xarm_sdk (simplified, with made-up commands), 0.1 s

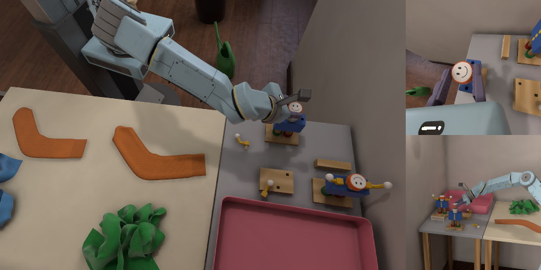R 795 -182 173, 73 47 -50, 54 -84 0, 40. Camera 713 -565 701, -22 38 -90, 91 40 -5
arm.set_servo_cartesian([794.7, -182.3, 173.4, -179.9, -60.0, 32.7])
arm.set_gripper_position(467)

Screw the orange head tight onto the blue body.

arm.set_servo_cartesian([799.6, -180.8, 166.4, -181.2, -59.9, 34.4])
arm.set_gripper_position(12)
